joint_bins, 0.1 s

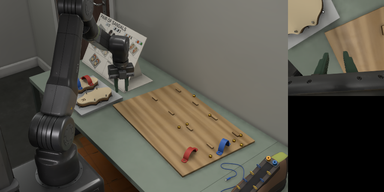R joints -38 47 81 1 52 -29, 523 278 122, -1 1 -100, 92 -40 -1, 34. Torso joints 496. Base. Camera -298 -968 1071, 50 66 -55, 79 -61 -1

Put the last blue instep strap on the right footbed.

139 127 130 127 127 130 79 128 128 128 128
